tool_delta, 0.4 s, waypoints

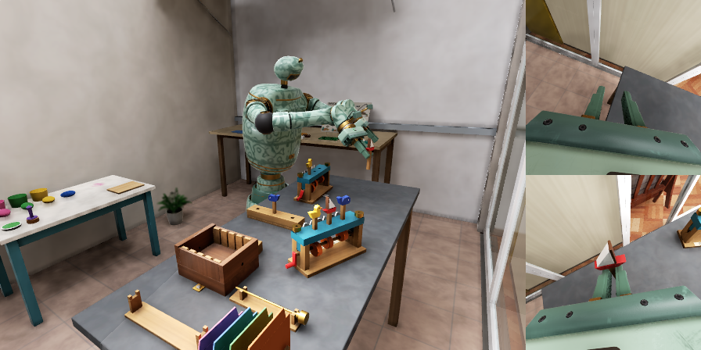R 391 289 1110, 46 66 -60, -78 -2 -62, 9. L 532 297 1429, 64 70 -31, -41 -2 -91, 31. Base. Camera 503, -1 31 95, 100 4 0

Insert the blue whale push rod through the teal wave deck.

R500501500500500500491 L500501499500500500500 B479411480
